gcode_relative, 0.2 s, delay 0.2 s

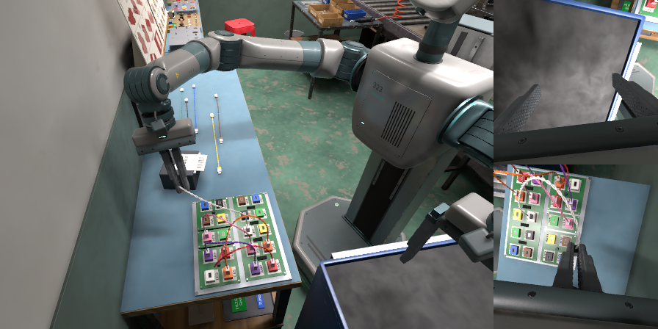R 734 -80 986, -3 25 -97, 95 -29 -10, 8. L 453 400 1063, 0 0 -100, 0 -100 0, 128. Base. Camera 805 403 1509, -33 -63 -70, -88 47 -1

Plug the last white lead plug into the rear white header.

T1 G91 G1 X9.8 Y31.9 Z-12.8 A4.9 B-0.9 C-1.3 S0.0
T2 G91 G1 X0.1 Y0.4 Z-0.2
